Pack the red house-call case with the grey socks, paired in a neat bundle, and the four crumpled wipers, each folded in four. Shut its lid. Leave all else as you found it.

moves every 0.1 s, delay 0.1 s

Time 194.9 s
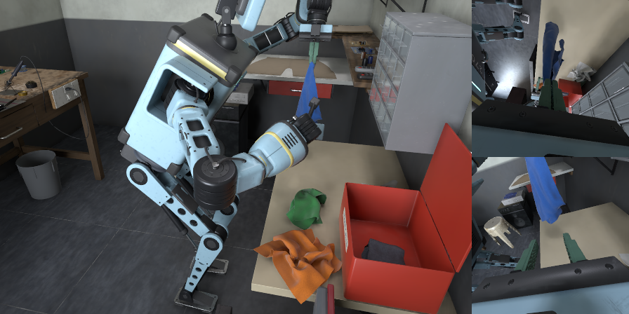C529 R557620509519542589598501478050e489605410 L568577558491591459598500478002e561560650

hold
hold
hold
hold
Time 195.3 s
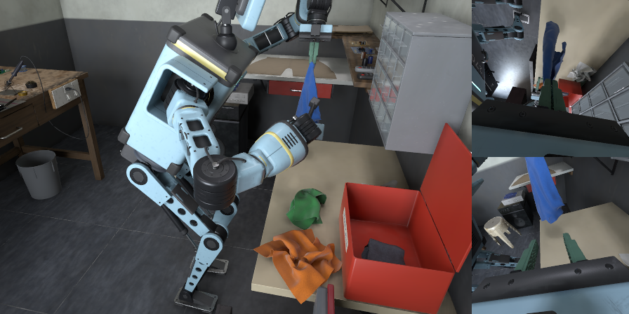C529 R557620509519542589598501478050e489605410 L568577558491591459598500478002e561560650

hold
hold
hold
hold
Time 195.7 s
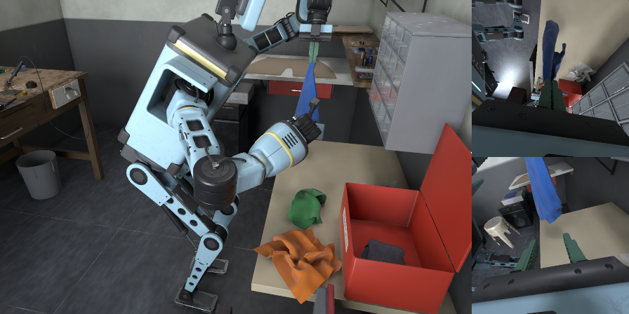C529 R557620509519542589598501478050e489605410 L568577558491591459598500478002e561560650

hold
hold
hold
hold
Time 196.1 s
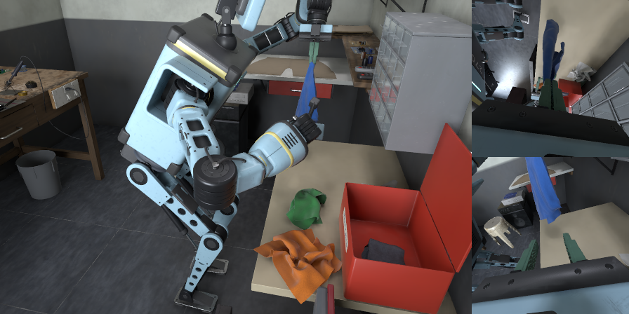C529 R557620509519542589598501478050e489605410 L568577558491591459598500478002e561560650

hold
hold
hold
hold
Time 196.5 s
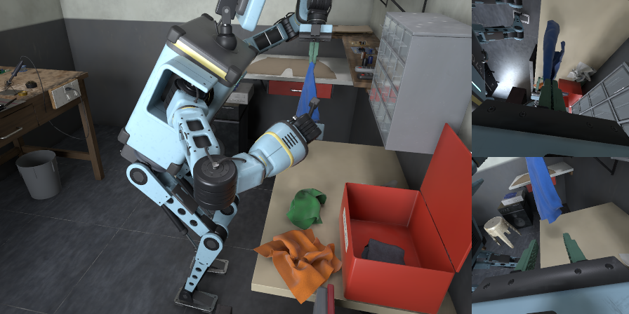C529 R557620509519542589598501478050e489605410 L568577558491591459598500478002e561560650

hold
hold
hold
hold
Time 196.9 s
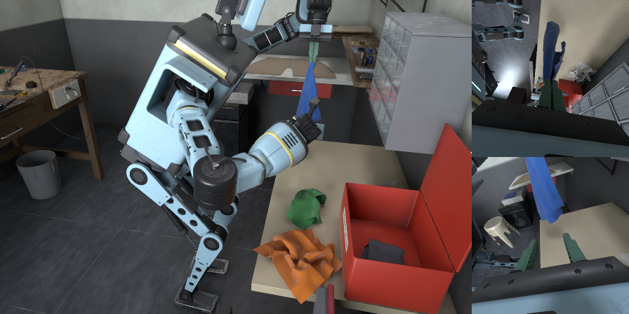C529 R557620509519542589598501478050e489605410 L568577558491591459598500478002e561560650

hold
hold
hold
hold
